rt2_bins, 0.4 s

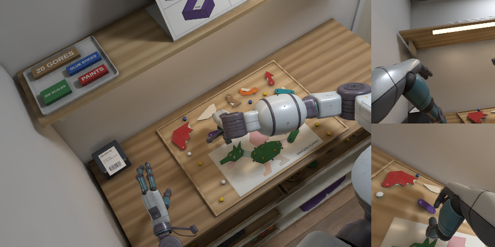R 683 -82 52, -2 -4 -100, 91 -42 0, 17, tips 24 32 134, 25 84 136, 9 54 93. L 661 268 170, 74 -54 -40, -52 -9 -85, 119, tips 22 14 152, 30 -130 154, 6 -130 154. Base. Camera 26 432 1402, 50 -27 -83, -65 -74 -16

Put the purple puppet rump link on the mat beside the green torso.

0 148 122 128 125 129 113 221 128 129 128 128 126 128 128 129 128 128 128 128 128 128 128 0 128 128 128 128 128 128 128 128 128 128 128 128
